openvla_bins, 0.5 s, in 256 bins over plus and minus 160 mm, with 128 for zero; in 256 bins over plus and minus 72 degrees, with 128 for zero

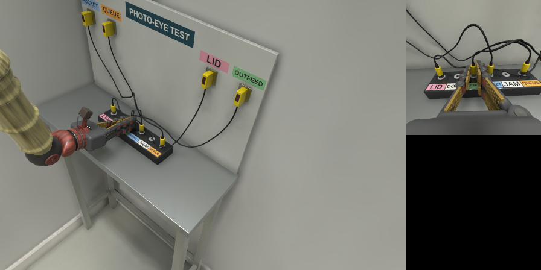R -249 -46 889, 55 -30 78, 79 49 -37, 14. Camera 663, 13 -72 -68

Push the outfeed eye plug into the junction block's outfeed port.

128 130 129 128 128 128 0
